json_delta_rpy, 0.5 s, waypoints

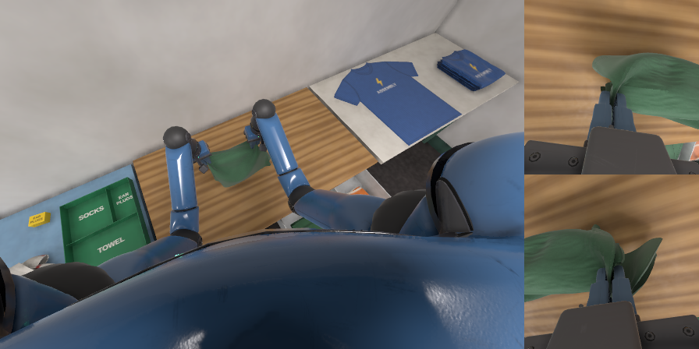R 561 -72 403, 12 17 -98, 19 -97 -14, 8. L 520 138 402, 18 -15 -97, 18 -97 18, 7. Base. Camera 91 -13 1083, 42 -9 -90, -20 -98 0

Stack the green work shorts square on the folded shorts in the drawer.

{"right": {"position": {"x": -26.2, "y": -20.8, "z": 23.0}, "rotation": {"roll": 0.0, "pitch": -1.7, "yaw": -6.1}, "grip": 0.04}, "left": {"position": {"x": -4.1, "y": -16.8, "z": 23.1}, "rotation": {"roll": 0.7, "pitch": -1.8, "yaw": -5.1}, "grip": 0.06}}
